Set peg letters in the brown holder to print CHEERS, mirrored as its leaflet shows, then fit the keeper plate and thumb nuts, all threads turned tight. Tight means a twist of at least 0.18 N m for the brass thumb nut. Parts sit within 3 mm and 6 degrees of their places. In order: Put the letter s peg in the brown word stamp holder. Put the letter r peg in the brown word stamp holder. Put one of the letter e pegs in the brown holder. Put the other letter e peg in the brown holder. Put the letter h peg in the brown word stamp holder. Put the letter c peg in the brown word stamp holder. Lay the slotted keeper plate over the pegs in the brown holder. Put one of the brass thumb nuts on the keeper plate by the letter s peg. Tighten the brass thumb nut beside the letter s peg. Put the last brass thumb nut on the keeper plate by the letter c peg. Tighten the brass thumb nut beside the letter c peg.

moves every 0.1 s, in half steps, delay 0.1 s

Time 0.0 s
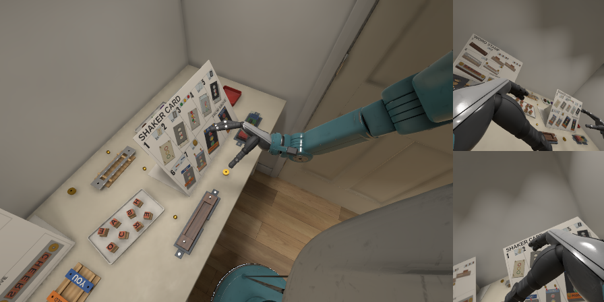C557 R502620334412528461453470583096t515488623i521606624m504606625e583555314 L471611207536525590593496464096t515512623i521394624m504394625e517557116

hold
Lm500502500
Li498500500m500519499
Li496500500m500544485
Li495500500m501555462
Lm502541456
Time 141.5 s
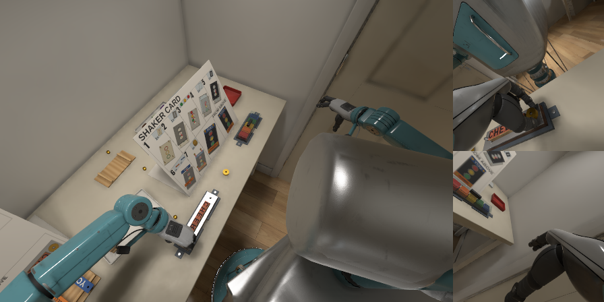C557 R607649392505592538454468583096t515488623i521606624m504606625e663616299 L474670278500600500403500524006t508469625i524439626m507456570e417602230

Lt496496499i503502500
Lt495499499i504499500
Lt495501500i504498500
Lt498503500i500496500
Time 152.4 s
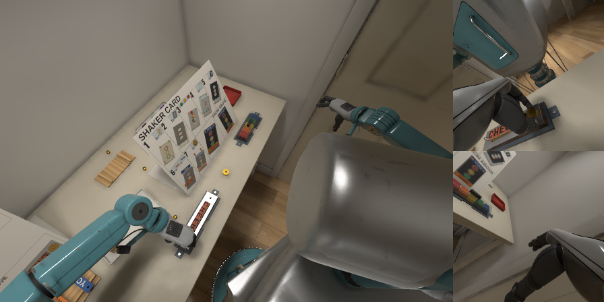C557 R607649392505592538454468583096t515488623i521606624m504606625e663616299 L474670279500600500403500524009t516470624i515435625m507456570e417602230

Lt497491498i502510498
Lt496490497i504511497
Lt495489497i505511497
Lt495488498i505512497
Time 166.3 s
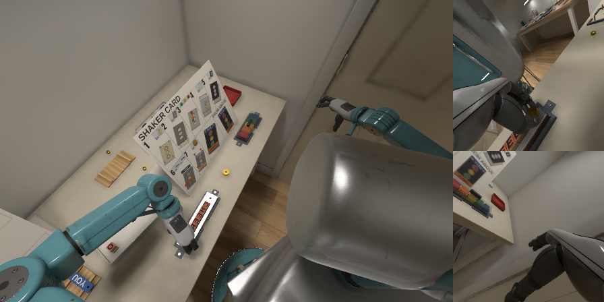C557 R607649392505592538454468583096t515488623i521606624m504606625e663616299 L474671279499600495430503571015t515468624i523436625m505439624e422603248

L500500500500532500500e511494531
L502500500500532500500t502471487m500511495
L502500498500530500500
L500500500500518500500t500472488i498516494m500509496
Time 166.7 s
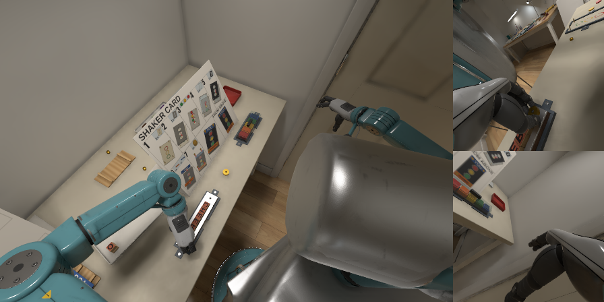C557 R607649392505592538454468583096t515488623i521606624m504606625e663616299 L474671280498600495448504586014t518468624i523436625m506441624e424602254

Lt498473489m500508496
hold
L500500498
Lt498476491i498515495m500507497
Lt498488497i499507498m500504499
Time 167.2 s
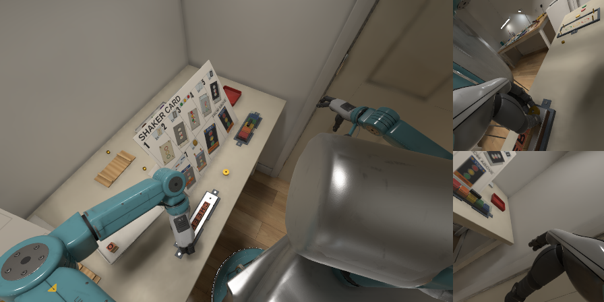C557 R607649392505592538454468583096t515488623i521606624m504606625e663616299 L474671280498600495455504589015t519469624i523436625m506441624e425602255

Lt501500500i500499500m499500500
Lt500501500m500499500
Li500498500m500498500
Lt499501500i500498500m501497500
Lt500502500i500497500m500497500
Lt498507500i500495500m500491500
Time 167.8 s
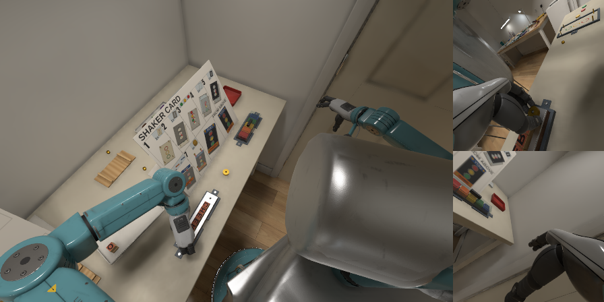C557 R607649392505592538454468583096t515488623i521606624m504606625e663616299 L474671279498600495455504589020t519471624i523433625m506438624e425602255

Lt497507500i500497500m500492501
Lt497504500
Li501500500
hold
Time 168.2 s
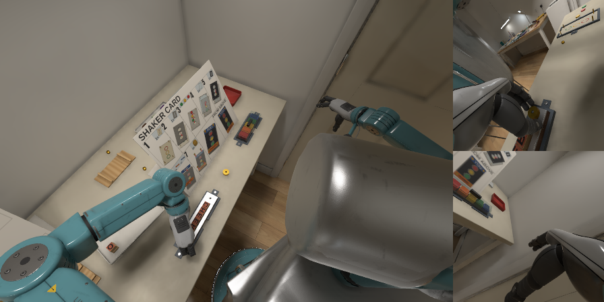C557 R607649392505592538454468583096t515488623i521606624m504606625e663616299 L474671279498600495455504589032t517477624i523429626m506430625e425602255

Lt499500500
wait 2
L500500500500482500500
L498500500500464500500
L496500501500452500500
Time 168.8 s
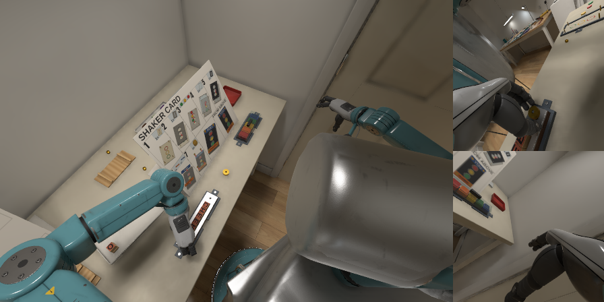C557 R607649392505592538454468583096t515488623i521606624m504606625e663616299 L474671279498600495448504585033t515477624i524430626m506430625e424603254

L498500500500450500500e483498458
L500500498502448498500
L498500498502448500500
L498500498500450500500
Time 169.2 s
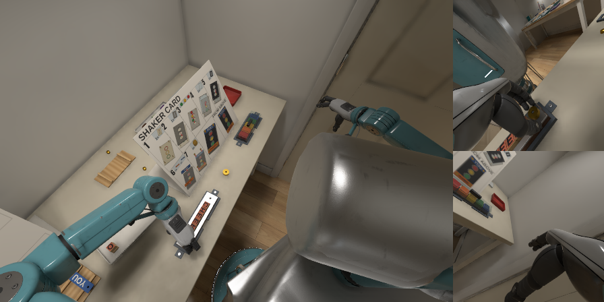C557 R607649392505592538454468583096t515488623i521606624m504606625e663616298 L474671279500600495420503560033t515477624i524430626m506430625e421603245

L498500500500452498500
L498500500500458498500e492494463
L498500500500466500500t500497500i500503500m500502500
L498500500500480500500t500492500i500509500m500508500
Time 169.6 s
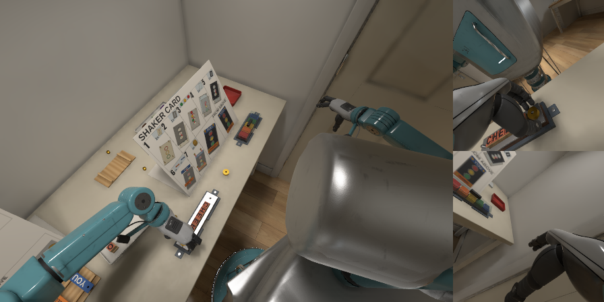C557 R607649392505592538454468583096t515488623i521606624m504606625e663616298 L474671279502600495405504531033t515477624i524430626m506430625e418603235

Lt500493500i500507500m500506500
Lt500491498i499505499m500504499
Lt501482494i498508497m500507497
Lt503472488i498514494m500512494
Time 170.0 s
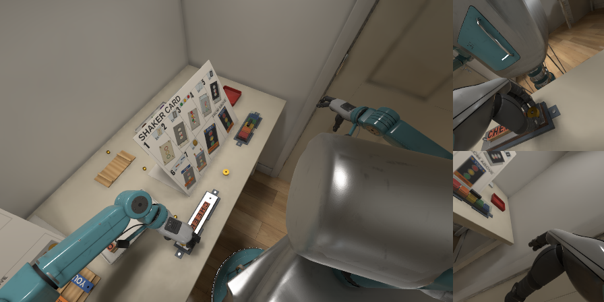C557 R607649392505592538454468583096t515488623i521606624m504606625e663616298 L474671279503600495403504526019t515470624i524435626m506436625e417602233

Lt502479492i498512496m500509496
Lt502481494i498513496
Lt502482494m499508497
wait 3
L500498500500514500500
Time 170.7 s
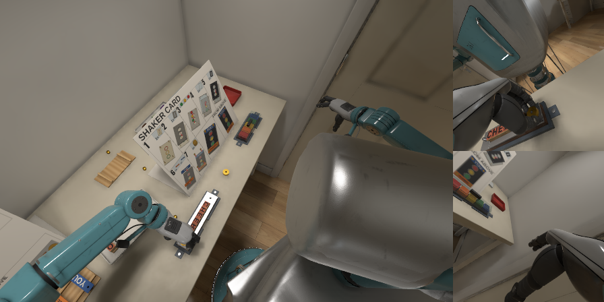C557 R607649392505592538454468583096t515488623i521606624m504606625e663616299 L474671279503600495404504526016t515468623i524436625m506438624e417602233

L500498500500526500500
L502500502500532500500
L502500502500532500500
L502498500500532500500
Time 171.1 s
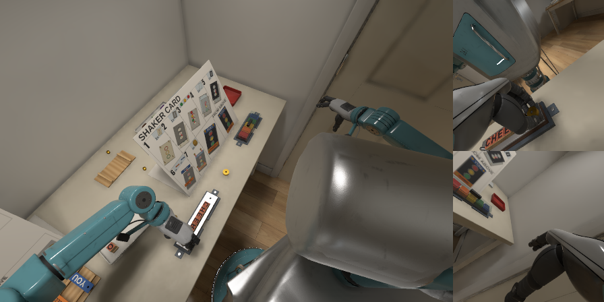C557 R607649392505592538454468583096t515488623i521606624m504606625e663616299 L474671279502600495409504540016t517468623i524436625m505438624e418603237

L502498500498532500500t500477491i498514495m500507497
L502500500498532500500t499474490i498516495m500508497
L500500500500530500500t499472488i497517494m500510496
L500498500500520500500e505494519
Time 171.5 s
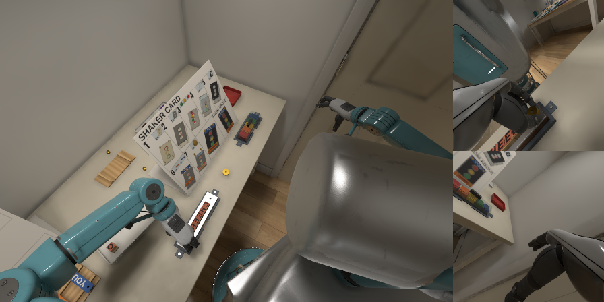C557 R607649392505592538454468583096t515488623i521606624m504606625e663616299 L474671279501600494420504560014t519467623i524436625m505439624e420603244

Lt498473488
Lt497473488
hold
hold
L502500500500508500500
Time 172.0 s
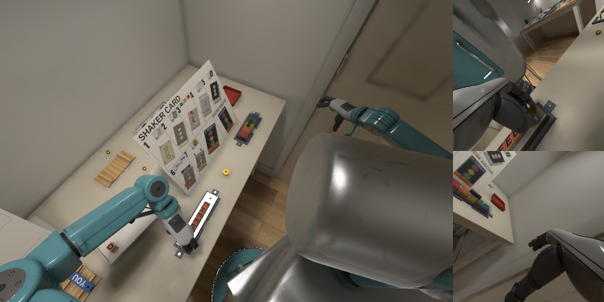C557 R607649392505592538454468583096t515488623i521606624m504606625e663616299 L474671280500600494426504567014t519467623i523436625m505440624e421603246

L502500500500516500500t496473488m501509496
L502500500500520500500
L500498500500520500500t495474488
hold
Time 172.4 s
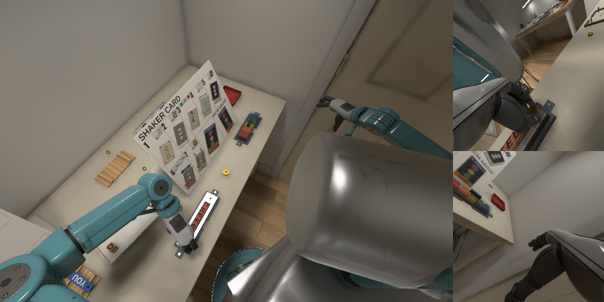C557 R607649392505592538454468583096t515488623i521606624m504606625e663616299 L474671279500600494432504573014t519467623i523436625m505440624e422603248

hold
Lt494474488
hold
hold
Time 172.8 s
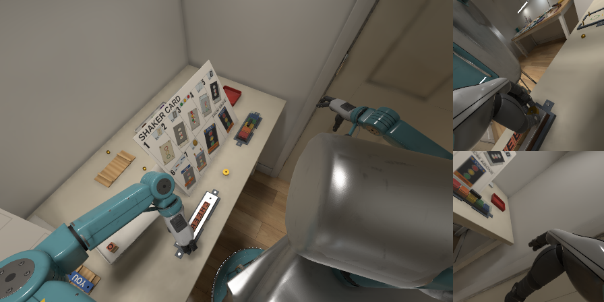C557 R607649392505592538454468583096t515488623i521606624m504606625e663616299 L474671280499600494435504576014t519467623i523436625m505439624e422603250

L502500498500510500500t493473488
L502500498500518500500
L502500500500520500500
L502498500500518500500
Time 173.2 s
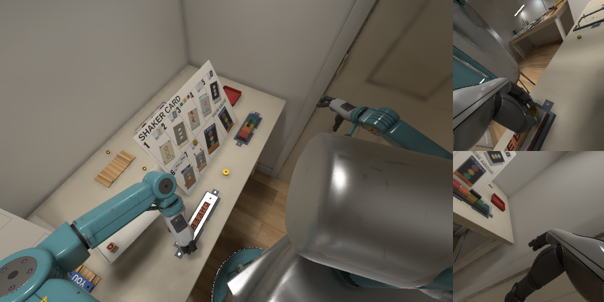C557 R607649392505592538454468583096t515488623i521606624m504606625e663616299 L474671279499600494440504580014t518467623i523436625m505439624e423603251

L500498500500514500500
Lt492474488i498517494
hold
hold
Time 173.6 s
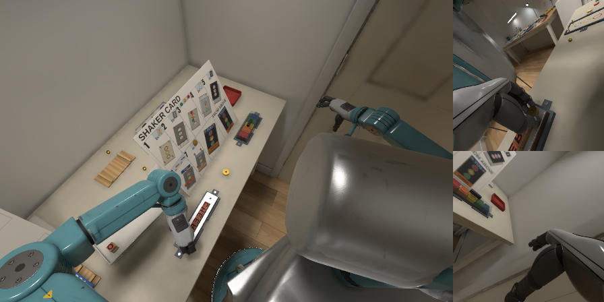C557 R607649392505592538454468583096t515488623i521606624m504606625e663616299 L474671280498600494447504585014t518467623i524436625m505439624e424603253

Lt496486495i499509497m501505498
Lt501500500i499500500m500501500
Lt501501500i499499500m500499500
Lt500501500i499498500m500498500
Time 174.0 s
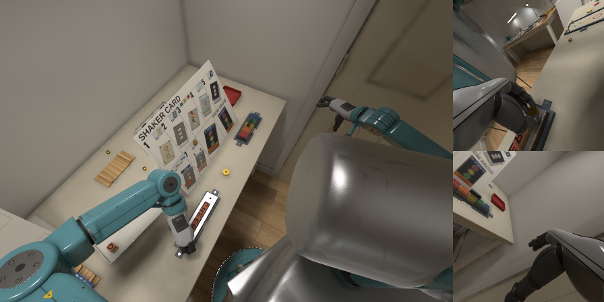C557 R607649392505592538454468583096t515488623i521606624m504606625e663616299 L474671280498600494447504585016t518468624i524436625m505439624e424603253

Lt499501500i500498500m500497500
Lt499502500i500497500m500497500
Lt498507500i500495500m500493500
Lt497507500i500497500m501493501
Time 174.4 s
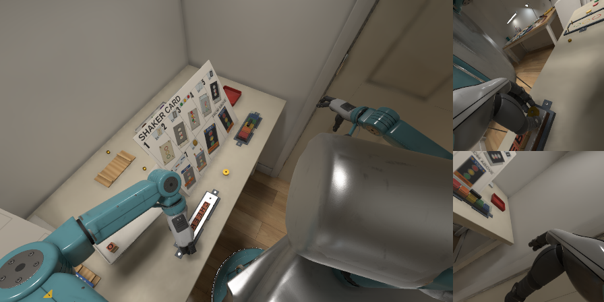C557 R607649392505592538454468583096t515488623i521606624m504606625e663616299 L474670279498600494447504585023t518471624i524432625m505435624e424603253

Lt498505500m501495501
hold
hold
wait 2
L500500500500480500500e491494483
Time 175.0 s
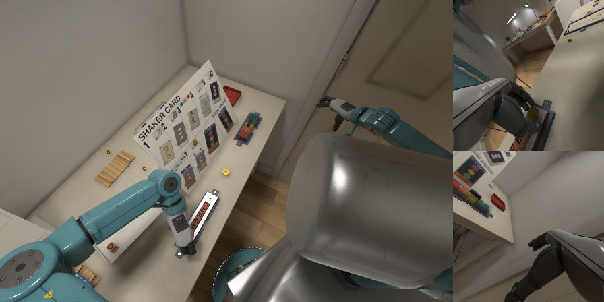C557 R607649392505592538454468583096t515488623i521606624m504606625e663616299 L474670279498600494447504585033t516477624i524430625m506429625e424603253

L500500498502460500500
L498500498502454500500
L498500500500462500500t499498501i500503500m501502500
L498500500500478500500t499493501i500509500m501508500
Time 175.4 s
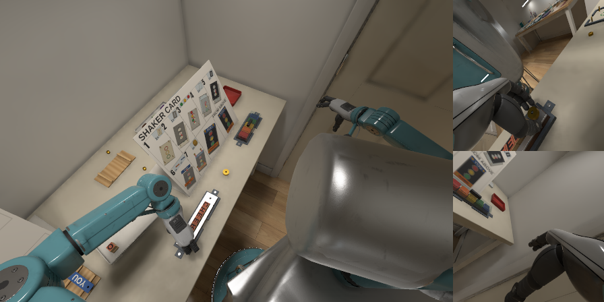C557 R607648392505592538454468583096t515488623i521606624m504606625e663616299 L474670279500600494428504569033t516477624i524430625m506429625e421603247

L500500500500492500500t499489500i500511500m500511500
Lt500495499i500503499m500502499
Lt501488496i499506498m499504498
Lt503477491i498511495m499508495
Lt504471487i497516494m499513494
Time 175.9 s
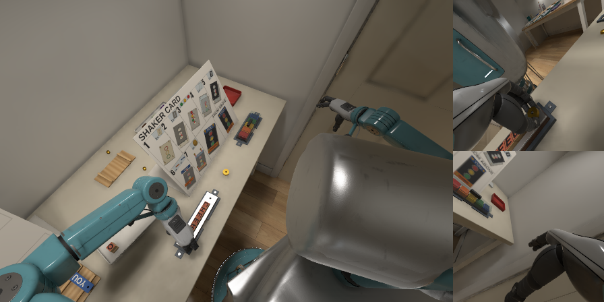C557 R607649392505592538454468583096t515488623i521606624m504606625e663616298 L474671279500600494423504564018t515469624i524436625m506437624e421603245

Lt503473489
Lt504472489i497518494m500513495
hold
Lt504472488
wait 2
L500500500500512500500
L500500500500522500500t503473489i497517494
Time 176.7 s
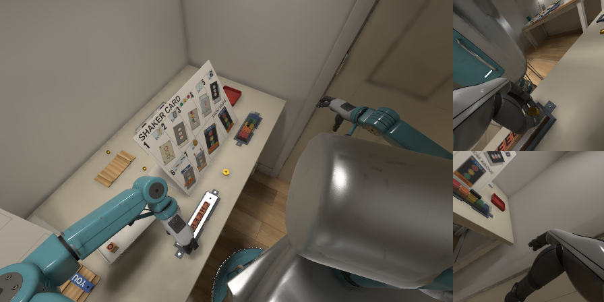C557 R607649392505592538454468583096t515488623i521606624m504606625e663616299 L474671279500600494423504564015t515468623i524436625m506438624e421603245

L500500500500528500500
L502500500500530500500e511494529
L500500500500530500500
L500500500500526500500t500474489m500510495
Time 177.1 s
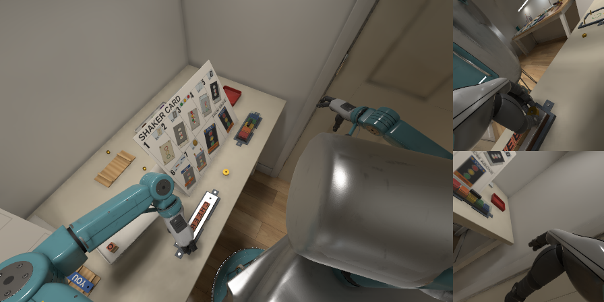C557 R607649392505592538454468583096t515488623i521606624m504606625e663616299 L474671279499600494436504577015t517468624i524436625m506439624e422603250

L500500500500516500500
hold
Lt496474489m500508496
L500498498500502500500
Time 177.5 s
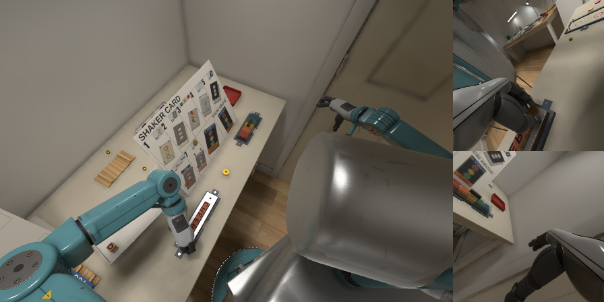C557 R607649392505592538454468583096t515488623i521606624m504606625e663616299 L474671280498600495446504584014t519468624i524436625m506440624e424603253

hold
L500500498500508500500
L500500498500518500500t495475489
L500498498498518500500
L500498498498512500500
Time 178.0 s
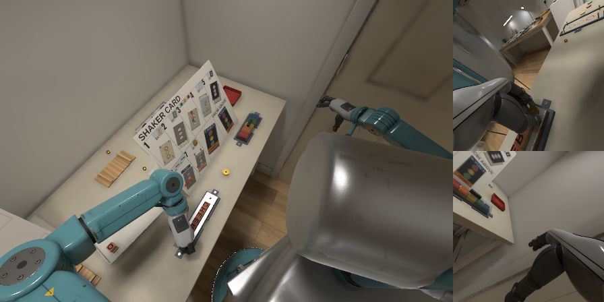C557 R607649392505592538454468583096t515488623i521606624m504606625e663616299 L474671280498600495453504588014t519468624i524436625m505440623e424603254

Lt493475489
L500498498500502500500
hold
Lt496481493i498513496m500507497
Lt498493498i500504499m500502499
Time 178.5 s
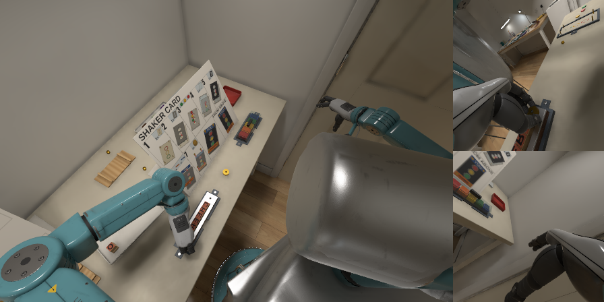C557 R607649392505592538454468583096t515488623i521606624m504606625e663616299 L474671280498600494455504589015t520468624i524436626m505440624e425603255

Lt500501500i500499500m500499500
Lt500501500i500499500m500498500
Lt499502500i500498500m500498500
Lt499502500i500498500m500497500
Lt498506500i500495500m501494501
Lt496507500m501492501
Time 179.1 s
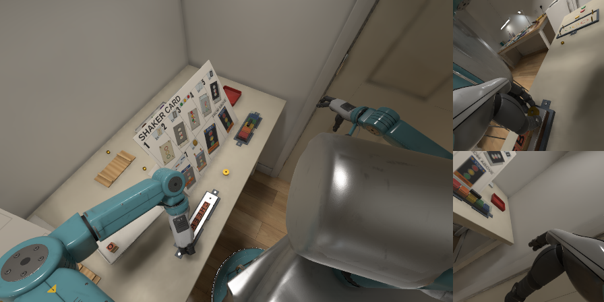C557 R607649392505592538454468583096t515488623i521606624m504606625e663616299 L474670279498600494455504589021t520471624i524433626m505437624e425603255

Lt496505500m502493501
Lm501497501
hold
hold
L500500500500486500500
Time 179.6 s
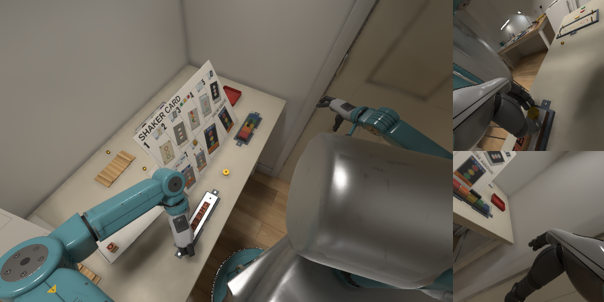C557 R607649392505592538454468583096t515488623i521606624m504606625e663616299 L474670279498600494456504589032t516477624i524429626m506430625e425603255

L500500500500472500500
L498500500500466500500
L498502500500466500500
L498502500500468500500e488496474
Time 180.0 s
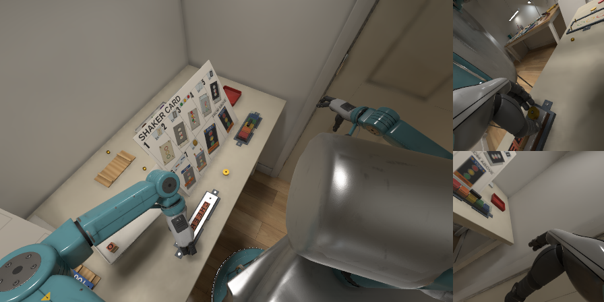C557 R607649392505592538454468583096t515488623i521606624m504606625e663616299 L474670279498600494442504581032t516477624i524429626m506430625e423603251

L500500500500474500500
L500498500500484500500
hold
hold
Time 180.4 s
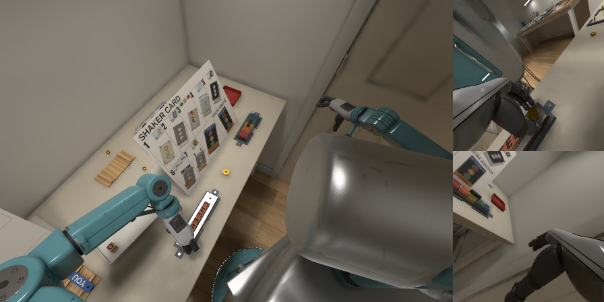C557 R607649392505592538454468583096t515488623i521606624m504606625e663616299 L474670279499600494428504569032t516477624i524429626m506430625e421603247

Lt499498501i500504500m500503500
Lt499493501i500510500m500509500
Lt500489501i500511500m500511500
Lt501491498i499505498m500504498
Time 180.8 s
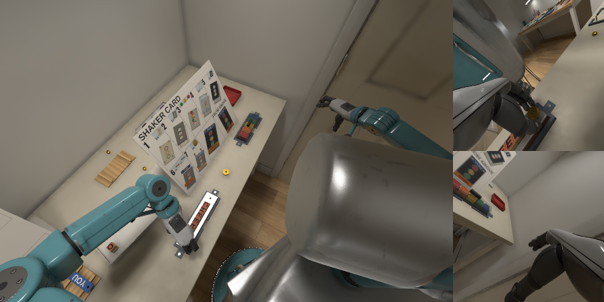C557 R607649392505592538454468583096t515488623i521606624m504606625e663616299 L474670279500600494428504569027t515475625i524433626m506433626e421603247

Lt502483494i498508496m500506496
Lt502479491i498510495m499508495
Lt502476490i498514495m499511495
Lt503474489i498516495m499512495
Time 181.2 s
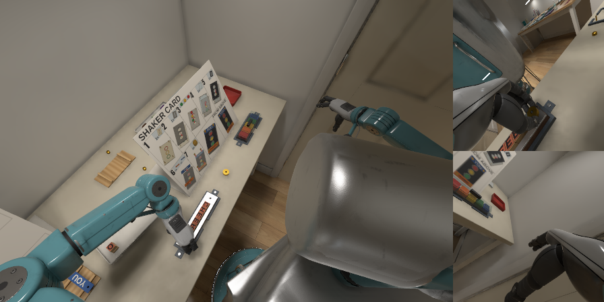C557 R607649392505592538454468583096t515488623i521606624m504606625e663616299 L474671279500600494428504569016t515468623i524436625m506438624e421603247

Lt503473488i497518494m500514494
Lt504473488
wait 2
L500500500502512500500
L500500500502526500500
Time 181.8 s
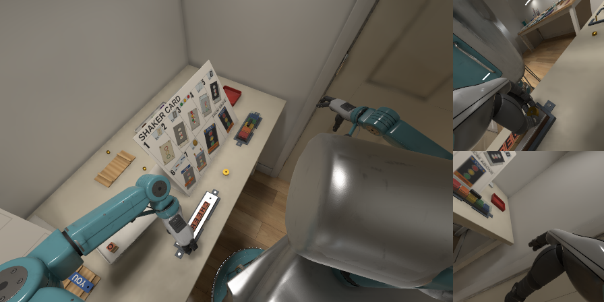C557 R607649392505592538454468583096t515488623i521606624m504606625e663616299 L474671279500600494428504570015t515468623i524437625m506439624e421603247

L500498500500532500500
L500498500498528500500
L500498500500518500500t500472488m499511495
hold
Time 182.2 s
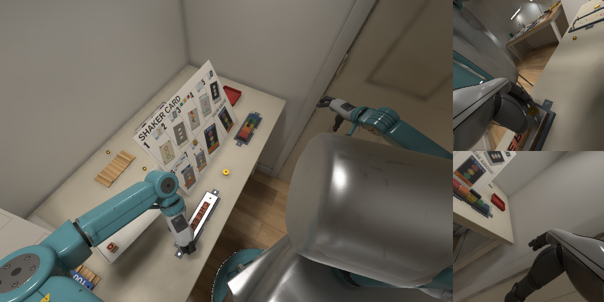C557 R607649392505592538454468583096t515488623i521606624m504606625e663616299 L474671280499600494444504583015t519468623i524436625m506440624e423603252

hold
hold
Lt498473488
L500498498500508500500
L500498498500520500500
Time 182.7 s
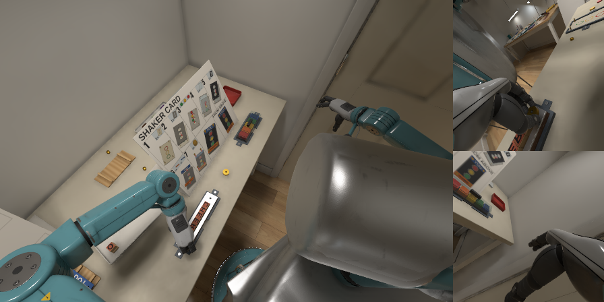C557 R607649392505592538454468583096t515488623i521606624m504606625e663616299 L474671279499600495445504584014t518468623i524436625m505440624e423603252

L500500500500522500500e510492521
L500500500498514500500t497473488
hold
L500498498t495473488m501510496
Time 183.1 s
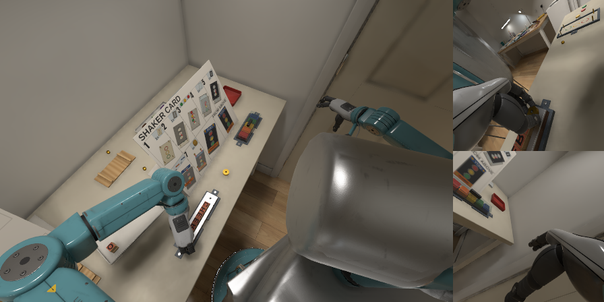C557 R607649392505592538454468583096t515488623i521606624m504606625e663616299 L474671280498600494455504589014t519467623i524436625m504440623e425602255

hold
Lt497479492i498513496m501507497
Lt498493498i499504499m500503499
Lt500501500i500499500m500499500
Li500499500
Lt499501500i500498500m500498500
Lt499501500i500498500m500497500
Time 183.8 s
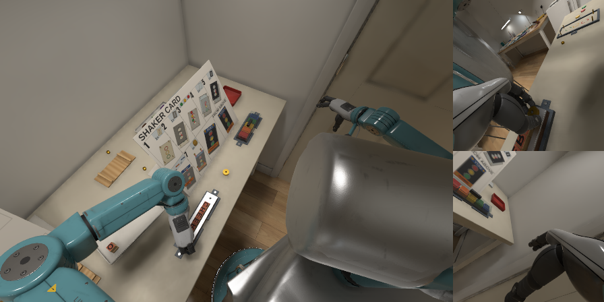C557 R607649392505592538454468583096t515488623i521606624m504606625e663616299 L474671279498600494455504589018t520470624i524435625m504439624e425602255

Lt498506500i500495500m500493500
Lt497507500m501491500
Lt497506500m502492501
Lt497502500m502496501
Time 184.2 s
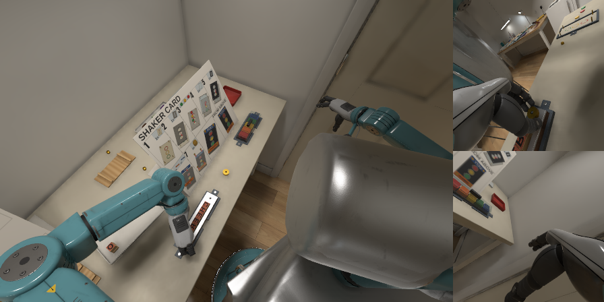C557 R607649392505592538454468583096t515488623i521606624m504606625e663616299 L474671279498600494456504589030t517476624i524430625m505431624e425602255

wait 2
Rm500499500
Ri498500500m500485500
Ri496500500m500453485
Ri495500500m501445465
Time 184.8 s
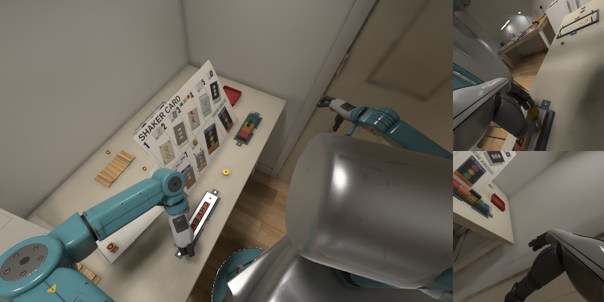C557 R607649392505592538454468583096t515488623i521606624m504603625e663616299 L474670279498600494456504589033t515477624i524429625m506429625e425602255

Rm502458453
Ri498500500m502482464
hold
hold
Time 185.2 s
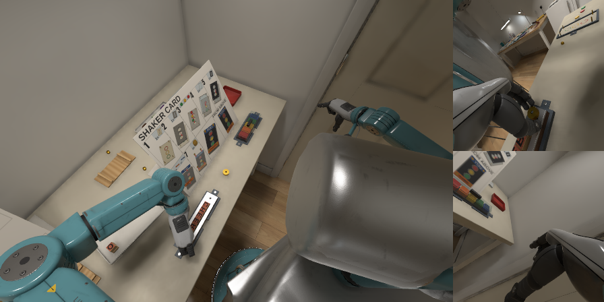C557 R607649392505592538454468583072t515488623i516604624m506545580e663616299 L474670279498600494456504589033t515477624i524429625m506429625e425602255

hold
R471502499501504504500t500505501i500495501 L498474500t500501500
R441506498502506510500t500511501i500489501 L493448497502496500500
R411510499502508514500t500513501i500489501 L474432488502486500500
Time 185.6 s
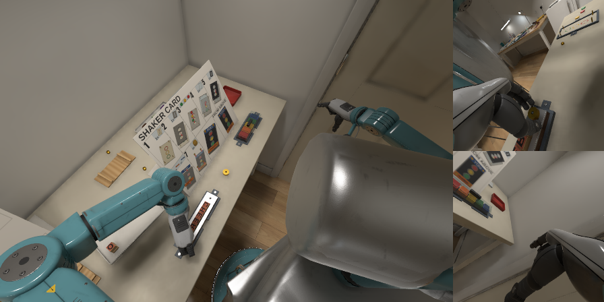C557 R605649392504592538455468583070t515489623i516604624m506544575e663617300 L474669279498600494456504589033t515477624i524429625m506429625e425601255

R392512496501508516500t500513500i500488500 L454426477500476500500
R381512489500504514500t500512500i500487500 L443430473498470500500
R379512482500496512500t500513500i500487500e470468598 L445440473498470500500
R392512475499486508500t500514500i500487500e471450592 L456454477498476500500
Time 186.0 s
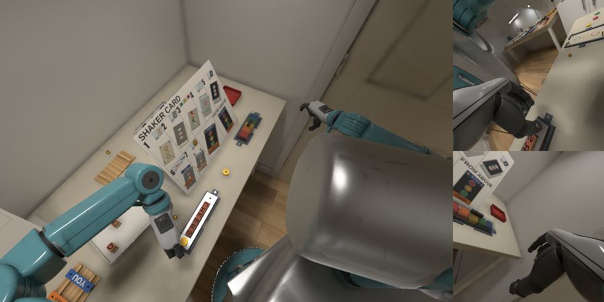C557 R583651391497592539463463585045t515505624i516588625m506544575e657620314 L466654275499600495443503582034t515478624i524429625m506429625e419594242

R410512472496480503500t500512500i500493500e470482564 L467466483500482500500
R417514465493470497500t500508499i500491499m500500498e467526536 L478478489500488498500
R417512451494454491500t500499500i500498500m500500499 L489488496
R423510440493440485500t500501500i500498500
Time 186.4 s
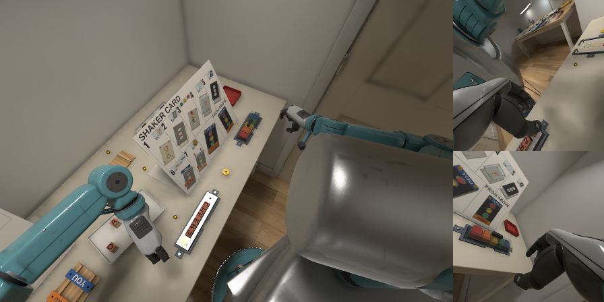C557 R563654385490593536452464580025t515520624i516575625m506544574e651617329 L458646272500600495431504573034t515478624i524429625m506429625e417591231

R435506438493434481500t501509499i501490499m500500499
R443506437493432481500t499500500i499500500m500500501
R438510433491432481500t500503500i500497500
R428512431487436484500t499497501i499505501
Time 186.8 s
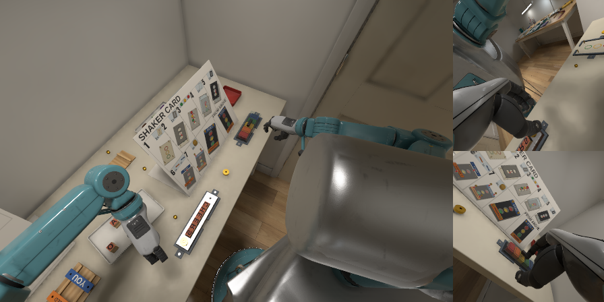C557 R548655372488595528418475551017t516524624i516568625m506544573e646616334 L458645272500600494431504572034t515478624i524429625m506429625e417591231

R413512427485440484500
R401514427483448485500t500498500
R395516430481460485500
R396518436482470487500
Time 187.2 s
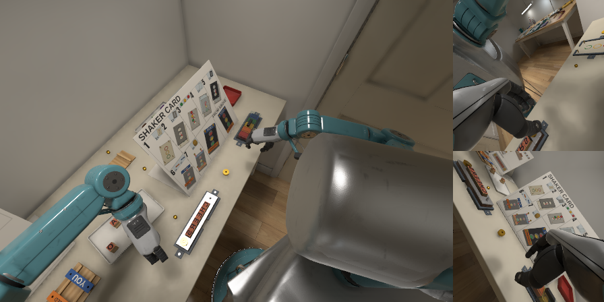C557 R531658357492599514401490514022t515521625i515573626m506544574e629628343 L458645272500600494431504572034t515478624i524429625m506429625e417591231

R408524444484478488500
R428530459488484492500
R460534476493490495500
R484534490
